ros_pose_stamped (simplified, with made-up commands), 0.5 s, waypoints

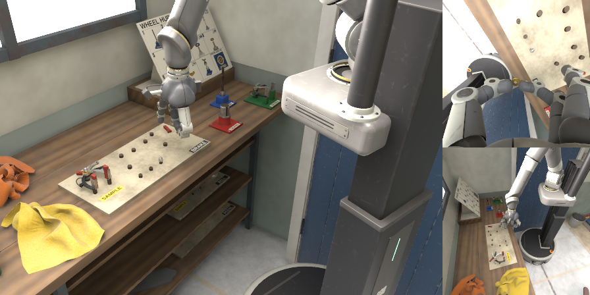R 415 297 145, 1 1 -100, 97 -26 1, 10, tips 0 -19 158, 30 97 175, 0 15 160, -30 99 175. Base. Camera -490 849 768, 66 -52 -54, -61 -80 2
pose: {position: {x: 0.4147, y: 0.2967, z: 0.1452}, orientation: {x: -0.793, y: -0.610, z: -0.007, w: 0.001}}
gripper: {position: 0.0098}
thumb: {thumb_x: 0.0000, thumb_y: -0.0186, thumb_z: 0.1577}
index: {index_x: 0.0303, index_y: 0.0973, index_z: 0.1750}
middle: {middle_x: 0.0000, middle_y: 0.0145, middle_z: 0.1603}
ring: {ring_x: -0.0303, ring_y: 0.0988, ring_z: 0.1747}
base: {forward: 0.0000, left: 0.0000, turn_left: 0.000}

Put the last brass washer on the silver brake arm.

pose: {position: {x: 0.4654, y: 0.1623, z: 0.1461}, orientation: {x: -0.802, y: -0.597, z: 0.000, w: -0.001}}
gripper: {position: 0.0000}
thumb: {thumb_x: 0.0000, thumb_y: -0.0147, thumb_z: 0.1557}
index: {index_x: 0.0303, index_y: 0.0943, index_z: 0.1760}
middle: {middle_x: 0.0000, middle_y: 0.0088, middle_z: 0.1568}
ring: {ring_x: -0.0303, ring_y: 0.0941, ring_z: 0.1758}
